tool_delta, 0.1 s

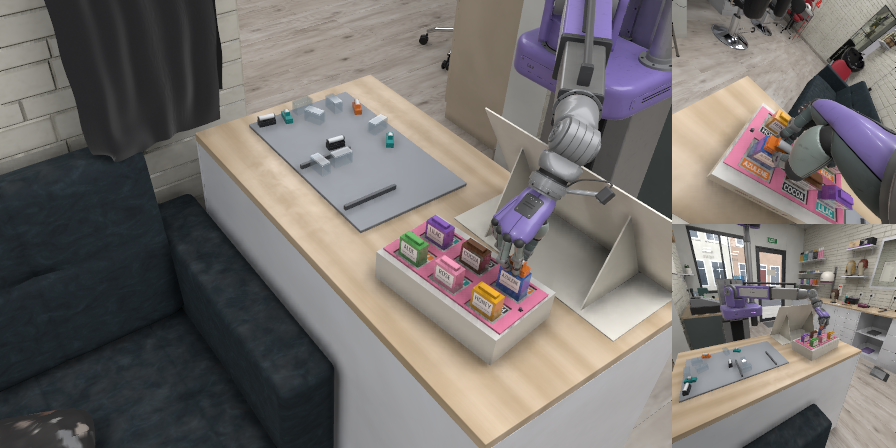R 323 853 881, 0 100 0, -76 0 -65, 12, tips 14 33 122, 23 59 122, 7 61 123, -8 29 64, -17 31 57. Base. Camera 1869, 1 65 76, 100 -1 0

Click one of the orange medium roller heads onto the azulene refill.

R501500496500500500488t508545471i496476491m497476486r500500499l501500501 B500500500
